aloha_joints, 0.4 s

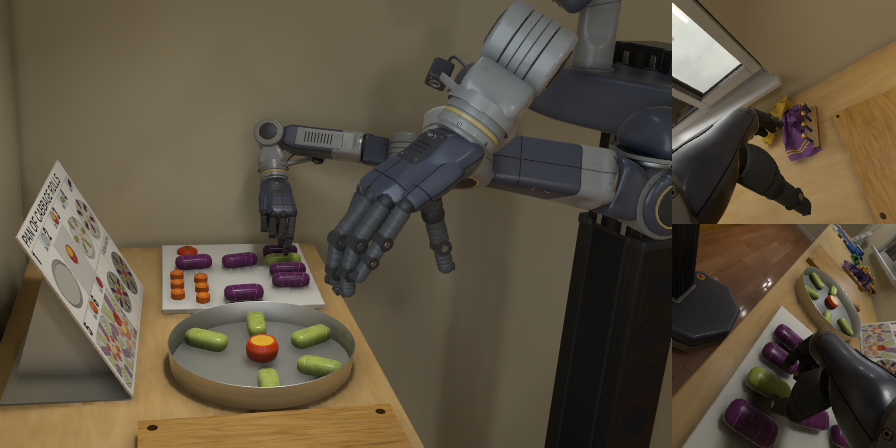R joints 90 67 -74 61 98 -105 -108, 329 -521 62, 0 0 -100, 18 98 0, 23, tips 16 21 124, 15 73 125, 7 44 74, -10 40 66, -21 39 60. L joints -7 105 62 66 -60 -101 -51, 580 379 387, 0 0 -100, -100 0 0, 96, tips 15 12 123, 21 -106 124, 4 -106 125, -13 -107 122, -28 -104 102. Torso joints 551. Base. Camera 945 1009 675, -41 -85 -32, -91 42 5
[-0.125, 1.829, 1.076, 1.155, -1.046, -1.762, -0.893, 1.00, 0.015, 0.012, 0.123, 0.021, -0.106, 0.124, 0.004, -0.106, 0.125, -0.013, -0.107, 0.122, -0.028, -0.104, 0.102, 1.574, 1.176, -1.292, 1.058, 1.704, -1.831, -1.883, 0.24, 0.016, 0.021, 0.124, 0.015, 0.073, 0.125, 0.007, 0.044, 0.074, -0.010, 0.040, 0.066, -0.021, 0.039, 0.060, 0.551, 0.000, 0.000, 0.000]

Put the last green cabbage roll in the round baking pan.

[-0.125, 1.829, 1.076, 1.155, -1.046, -1.762, -0.892, 1.00, 0.015, 0.012, 0.123, 0.021, -0.106, 0.124, 0.004, -0.106, 0.125, -0.013, -0.107, 0.122, -0.028, -0.104, 0.102, 1.570, 1.141, -1.304, 1.035, 1.674, -1.802, -1.912, 0.24, 0.015, 0.021, 0.124, 0.016, 0.073, 0.125, 0.007, 0.044, 0.075, -0.010, 0.041, 0.065, -0.021, 0.039, 0.060, 0.551, 0.000, 0.000, 0.000]
